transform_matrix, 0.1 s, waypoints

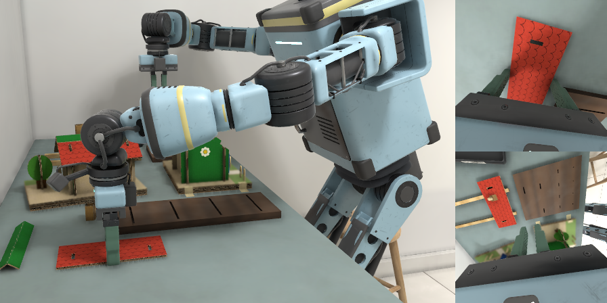R 459 -273 186, -1 0 -100, -100 0 1, 16. L 637 360 -3, 0 -1 -100, 0 -100 1, 83. Base. Camera 654 1144 361, -27 -93 -24, -96 28 1
right matrix: -0.001 -1.000 -0.014 0.459 -1.000 0.001 -0.002 -0.273 0.002 0.014 -1.000 0.186; gripper: 0.016
left matrix: 1.000 0.002 0.004 0.637 0.002 -1.000 -0.007 0.360 0.004 0.007 -1.000 -0.003; gripper: 0.083
base: 0.000 0.000 0.000

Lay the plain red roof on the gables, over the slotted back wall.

right matrix: 0.006 -1.000 -0.015 0.459 -1.000 -0.006 -0.006 -0.273 0.006 0.015 -1.000 0.186
left matrix: 1.000 0.009 -0.001 0.637 0.009 -1.000 0.001 0.359 -0.001 -0.001 -1.000 0.009; gripper: 0.080
